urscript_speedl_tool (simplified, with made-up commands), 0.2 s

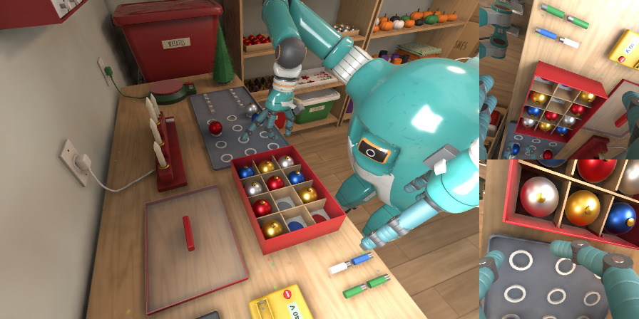R 88 421 544, -13 98 -13, -80 -18 -57, 103, tips 0 -67 146, 12 -1 140, -12 107 125. L 237 313 194, -16 96 21, -80 -1 -60, 126, tips 0 75 145, 12 -74 147, -12 -74 147. Base. Camera 534, -2 69 72, 100 4 0

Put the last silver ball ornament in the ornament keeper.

right: speedl(in_tool([-0.218, -0.071, -0.018, -0.07, -0.07, 0.35]), a=5)
right: rq_move(47)
right: set_thumb([0.000, 0.000, 0.000])
right: set_index([0.000, 0.000, 0.000])
right: set_middle([0.000, 0.000, 0.000])
left: speedl(in_tool([0.000, 0.000, 0.000, 0.00, 0.00, 0.00]), a=5)
left: rq_move(0)
left: set_thumb([0.000, 0.000, 0.000])
left: set_index([0.000, 0.000, 0.000])
left: set_middle([0.000, 0.000, 0.000])
set_base([0.000, 0.000, 0.00])
